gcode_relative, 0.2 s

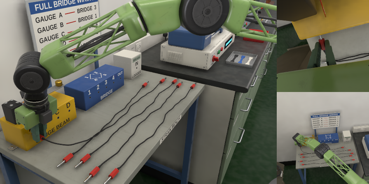R 1176 232 43, 15 -8 -99, -47 -88 0, 14. Base. Camera 831 842 542, 5 -88 -47, -100 -5 0

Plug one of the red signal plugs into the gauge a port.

G91 G1 X10.8 Y-4.6 Z0.0 A0.0 B0.0 C0.0 S6.9
M100 (base) 0.0 -0.1 0.1
